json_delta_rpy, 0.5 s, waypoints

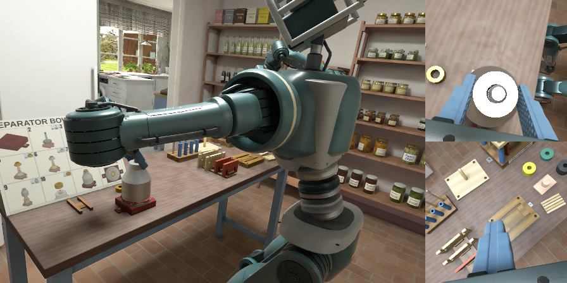R 388 -345 366, 50 -28 -82, -49 -87 0, 0. L 413 260 149, 3 -58 -82, -100 -7 1, 49. Base. Camera -257 727 470, 61 -74 -28, -75 -65 10

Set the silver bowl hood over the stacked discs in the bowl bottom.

{"right": {"position": {"x": -0.3, "y": -0.2, "z": 0.3}, "grip": 0.03}, "left": {"position": {"x": 0.0, "y": -0.1, "z": 0.0}, "rotation": {"roll": 0.5, "pitch": 0.4, "yaw": 0.0}, "grip": 0.54}, "base": {"forward": -0.1, "left": 0.1, "turn_left": 0.0}}
